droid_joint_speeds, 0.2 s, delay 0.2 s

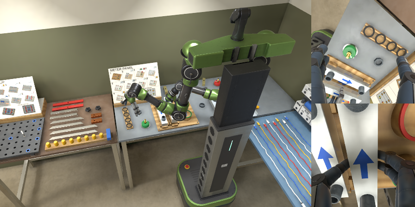R joints -58 16 82 21 -64 146, 340 262 77, 0 -1 -100, -2 -100 1, 41, tips 0 -29 144, 12 30 146, -12 30 146. L joints 66 2 121 23 -90 149, 287 585 201, 0 0 -100, 88 47 0, 126, tips 0 75 145, 12 -74 147, -12 -74 147. Torso joints 718. Base. Camera -987 693 1423, 71 -17 -68, -24 -97 -2

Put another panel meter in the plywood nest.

[0.00, 0.01, -0.07, 0.01, 0.06, -0.03, 0.79, 0.000, 0.000, 0.000, 0.000, 0.000, 0.000, 0.000, 0.000, 0.000, 0.00, 0.00, 0.00, 0.00, 0.00, 0.00, 0.00, 0.000, 0.000, 0.000, 0.000, 0.000, 0.000, 0.000, 0.000, 0.000, 0.000, 0.000, 0.000, 0.00]
